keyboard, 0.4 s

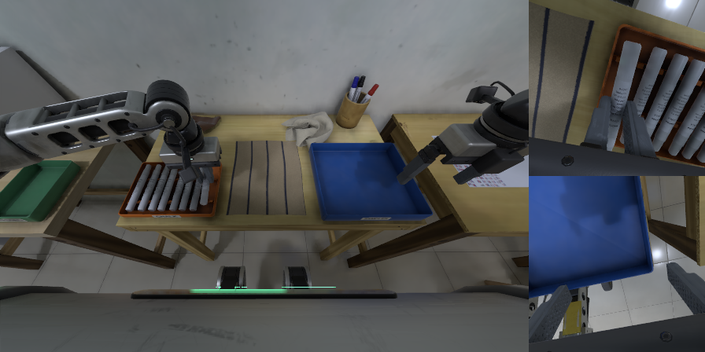R 347 303 199, 0 100 0, 100 0 0, 110. L -151 380 250, 0 100 0, -100 0 -6, 16. Base. Head 0 56. Camera 441, 0 83 56, 100 0 0

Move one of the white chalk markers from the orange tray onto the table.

L> d18 r6 w17 q14 x4
